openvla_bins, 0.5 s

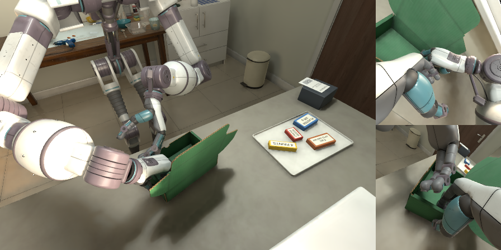R -95 195 684, 5 73 68, 80 -44 41, 17, tips 22 36 152, 29 73 154, 6 74 153. L -175 65 653, -68 69 -24, -70 -71 -6, 71, tips 21 -12 153, 30 -103 154, 6 -103 154. Base. Camera 1420, -5 -72 -69

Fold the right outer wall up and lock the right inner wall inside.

128 128 128 128 128 128 3 128 128 128 128 128 128 128 128 128 128 128 128 128 128 128 152 128 128 128 128 128 128 128 128 128 128 128 128
